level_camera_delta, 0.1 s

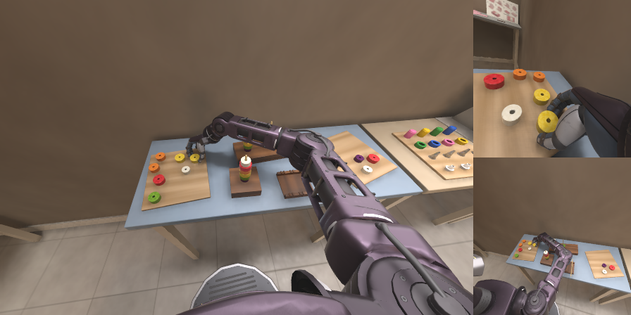R -162 468 403, -23 93 -30, -79 0 61, 38, tips 13 14 105, 20 65 105, 5 64 106, -8 34 55, -18 33 50. Base. Camera 1354, 0 76 65, 100 0 0

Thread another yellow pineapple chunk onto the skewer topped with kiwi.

R500500500500500500490t500504500i500495500m500494500r500500500l500500500 B500500500
